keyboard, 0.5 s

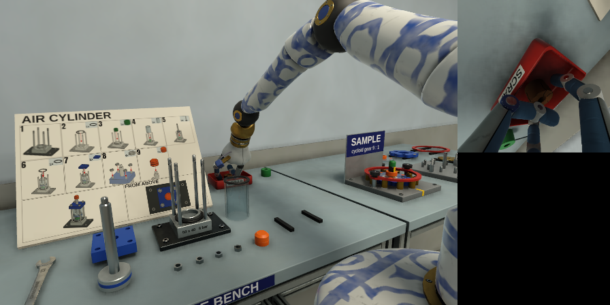R -2 255 831, -20 88 43, -37 -47 80, 50, tips 0 25 110, 32 18 149, -32 18 149. Base. Camera 1126, -1 20 98, 100 4 0

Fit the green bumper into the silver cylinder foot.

> r14 z3 thumb 0 0 -1 index 1 0 -1 middle -1 1 -2
